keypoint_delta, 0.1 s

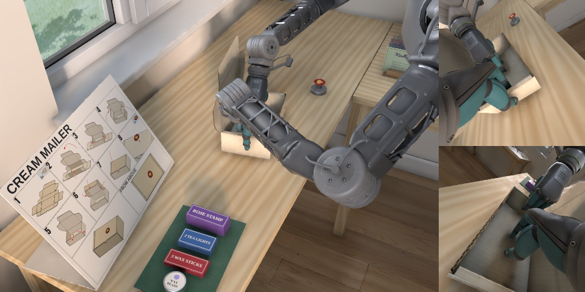R 94 856 1088, 0 100 0, -29 0 -96, 16, tips 14 25 124, 15 68 125, 6 44 74, -10 41 66. L 58 833 959, -4 99 -13, -28 -13 -95, 0, tips 17 -38 123, 16 -57 123, 7 -46 60, -10 -43 56. Base. Camera 873, -2 66 75, 100 2 0

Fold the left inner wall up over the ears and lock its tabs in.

R509516502504501502501500492t506495501i499500500m500500499r500500500 L502515498502500498502500498t501489496i501504499m500501502r500500500 B500500500
